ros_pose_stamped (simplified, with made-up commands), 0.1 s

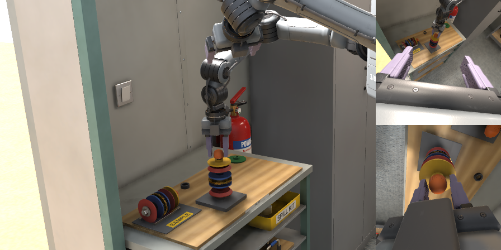R 513 -324 194, 0 0 -100, 95 -32 0, 44. L 537 118 614, -3 -84 -54, -100 -2 9, 94. Base. Camera 773 1344 835, -9 -95 -30, -99 12 -7
right_pose: {position: {x: 0.5126, y: -0.3240, z: 0.1945}, orientation: {x: -0.812, y: -0.584, z: -0.001, w: 0.001}}
right_gripper: {position: 0.0439}
left_pose: {position: {x: 0.5373, y: 0.1184, z: 0.6137}, orientation: {x: 0.642, y: -0.598, z: 0.315, w: 0.361}}
left_gripper: {position: 0.0940}
base: {forward: 0.0000, left: 0.0000, turn_left: 0.000}

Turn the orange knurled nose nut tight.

right_pose: {position: {x: 0.5124, y: -0.3241, z: 0.1941}, orientation: {x: -0.659, y: -0.752, z: 0.000, w: 0.000}}
left_pose: {position: {x: 0.5373, y: 0.1184, z: 0.6128}, orientation: {x: 0.643, y: -0.598, z: 0.315, w: 0.361}}
